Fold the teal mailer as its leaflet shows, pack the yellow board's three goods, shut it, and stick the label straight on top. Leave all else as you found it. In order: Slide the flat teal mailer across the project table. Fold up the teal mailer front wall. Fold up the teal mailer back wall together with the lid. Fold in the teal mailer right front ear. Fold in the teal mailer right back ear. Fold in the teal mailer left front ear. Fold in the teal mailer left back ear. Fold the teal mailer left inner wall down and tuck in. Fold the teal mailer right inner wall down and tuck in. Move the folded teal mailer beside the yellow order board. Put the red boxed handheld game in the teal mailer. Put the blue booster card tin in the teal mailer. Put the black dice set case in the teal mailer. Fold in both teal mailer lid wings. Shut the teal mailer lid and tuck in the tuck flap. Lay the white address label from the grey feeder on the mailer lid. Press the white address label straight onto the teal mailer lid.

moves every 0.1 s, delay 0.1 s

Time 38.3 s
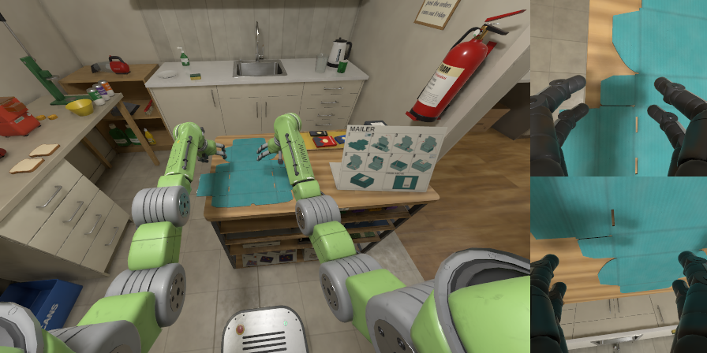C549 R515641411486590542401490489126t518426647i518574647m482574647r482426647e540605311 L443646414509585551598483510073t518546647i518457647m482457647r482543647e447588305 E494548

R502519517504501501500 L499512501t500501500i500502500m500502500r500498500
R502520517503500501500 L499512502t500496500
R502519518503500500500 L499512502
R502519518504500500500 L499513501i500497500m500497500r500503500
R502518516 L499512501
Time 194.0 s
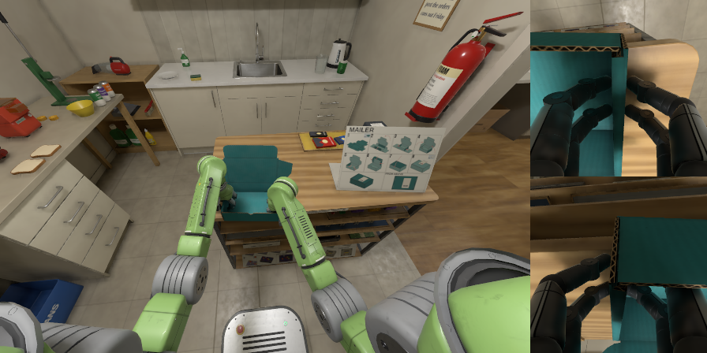C548 R520665355502593538400504495011t519486645i518513644m482510645r482487645e548625263 L462664357500599511400500502013t519513646i518484646m482487647r482513646e458616275 E494548

Lt500495500m500505500r500496500
Lm500499500r500501500
Lt500494497i500509497m500509496r500492496
Lt500489494i500517493m500518491r500483492
Lt500485492i500522490m500525487r500478489
Li500518492r500480490
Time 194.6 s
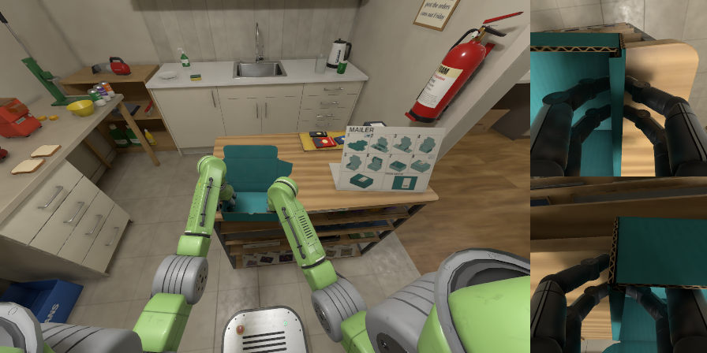C548 R520665355502593538400504495011t519486645i518513644m482510645r482487645e548625263 L462664357500599510400500502005t519509646i518488645m482489646r482509645e458616275 E494548

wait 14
R500499499t500505499i500494498m500491496r500510496 L500498499t500485492i500519491m500525486r500479489
R500495501t500511496i500486494m500483492r500519492 L500495500500499500500r500478489
R500491505500498500500t500513495i500482492m500479489r500523489 L501492501500498500500m500526486
R501488512500496500500t500510495 L501489504500496500500
R502487518500494500500 L502487507500494500500
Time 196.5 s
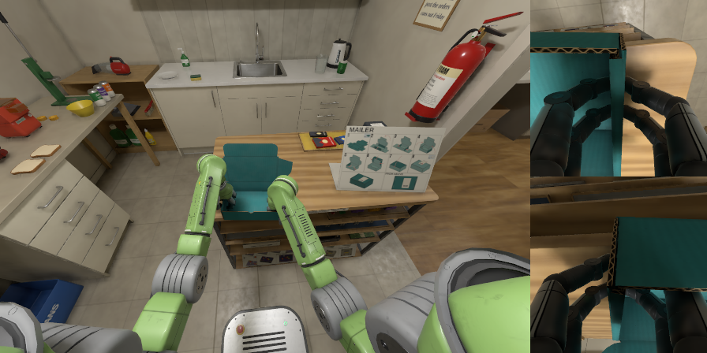C548 R520663357501593538400504493004t519490644i518510643m482508644r482488645e547624265 L462662358500599510400500500004t519508645i518489645m482490646r482509645e458614276 E494548

R502489523500493500500 L502488510500492500500
R501492525500493500500r500522489 L502492510500492500500
R501495516501495500500 L502496506501495500500
L501498501
hold
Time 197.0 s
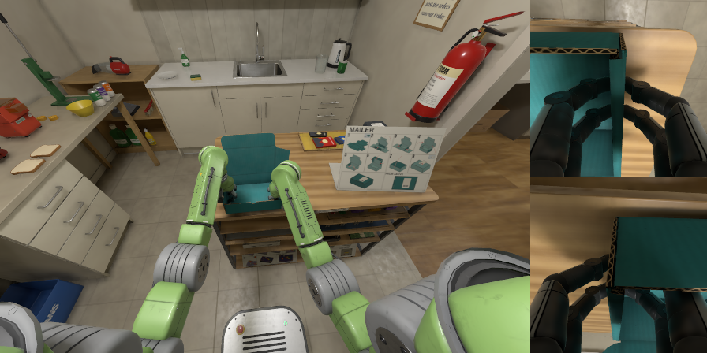C549 R520660367497593537401504483004t519490644i518510643m482508644r482488645e546622272 L463658362498599510401500489004t519508645i518489645m482490646r482509645e459611279 E494548

hold
hold
hold
R499501500
L499500500
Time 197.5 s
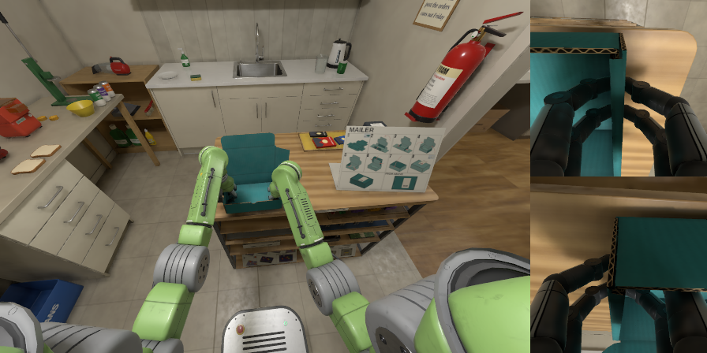C548 R520659367497592538401504483004t519490644i518510643m482508644r482488645e546622273 L463658362498599511401500489004t519508645i518489645m482490646r482509645e459611280 E494548

hold
hold
hold
B500501499
B500505496
